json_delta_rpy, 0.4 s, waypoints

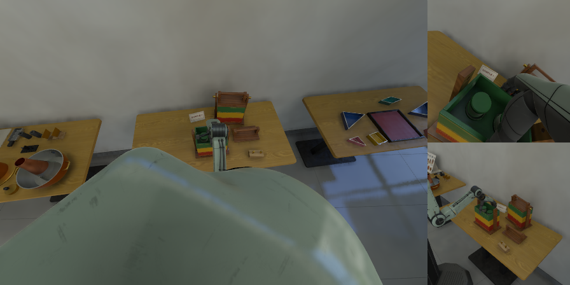R 404 371 948, -2 0 -100, 65 76 -1, 115, tips 19 -19 145, 28 133 145, 5 131 148, -16 131 144. Head 43 63. Camera 77 44 1728, 34 31 -89, 68 -73 0

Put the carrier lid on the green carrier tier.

{"arm": {"position": {"x": -21.9, "y": -20.5, "z": 40.0}, "thumb": {"thumb_x": 1.5, "thumb_y": -10.9, "thumb_z": -7.3}, "index": {"index_x": 0.0, "index_y": 9.7, "index_z": -7.0}, "middle": {"middle_x": 0.0, "middle_y": 10.2, "middle_z": -7.7}, "ring": {"ring_x": 0.0, "ring_y": 11.6, "ring_z": -8.9}}}
